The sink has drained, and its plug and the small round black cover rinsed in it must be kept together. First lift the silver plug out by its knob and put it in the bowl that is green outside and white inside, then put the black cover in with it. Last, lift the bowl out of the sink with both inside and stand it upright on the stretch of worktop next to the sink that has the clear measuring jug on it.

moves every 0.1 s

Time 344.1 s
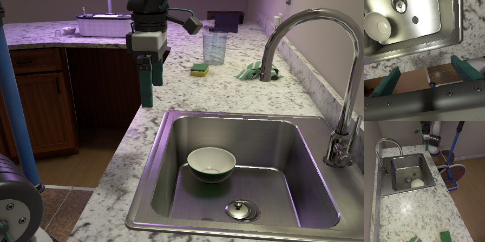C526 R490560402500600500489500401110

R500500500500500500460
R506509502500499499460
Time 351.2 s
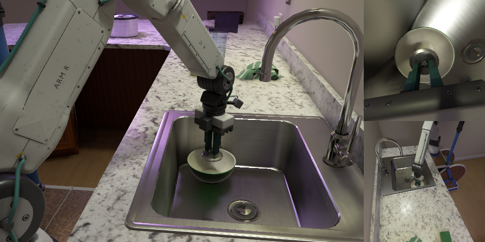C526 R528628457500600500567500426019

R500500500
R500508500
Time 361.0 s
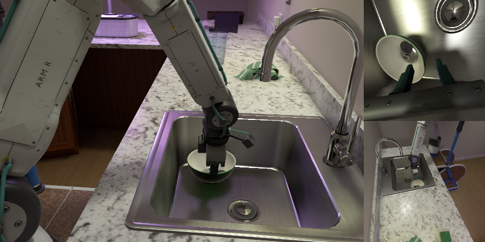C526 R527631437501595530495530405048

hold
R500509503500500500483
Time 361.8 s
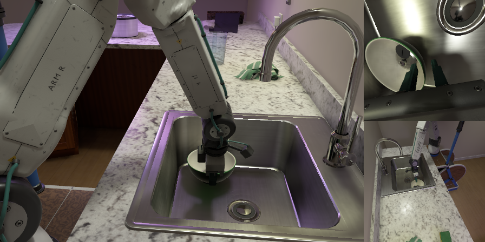C526 R528640440501595530495530405031

hold
hold
R500499499500500500470
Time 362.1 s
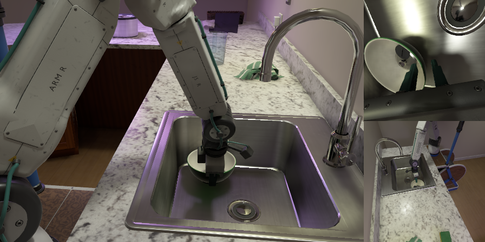C526 R528641440501595530495530405031

hold
R500500500
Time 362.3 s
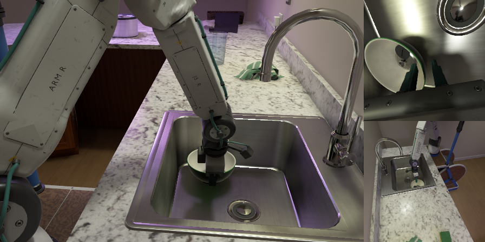C526 R528641440501595530495530405016

hold
R499498500
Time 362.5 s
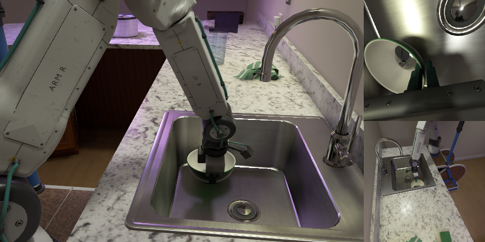C526 R528641440501595530495530405010

R499487498
R500472496
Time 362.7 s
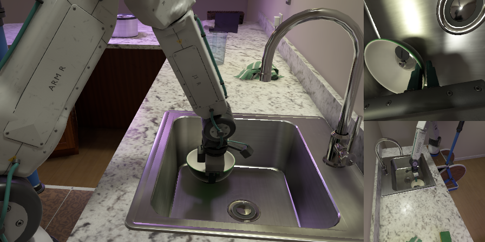C526 R527639440501596530495530405010

R500458494
R499448493
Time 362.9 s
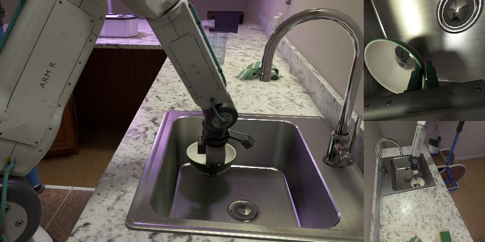C526 R527633439501596529495529405010

R498444496501499500500
R499444501
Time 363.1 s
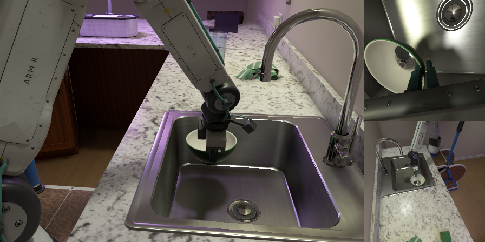C526 R527618437501596529496529404010

R500447511
R501449522
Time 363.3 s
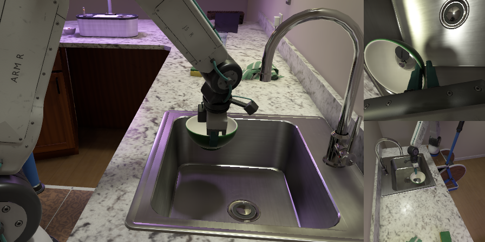C526 R527606439501596529496529404010

R502455532
R502462539
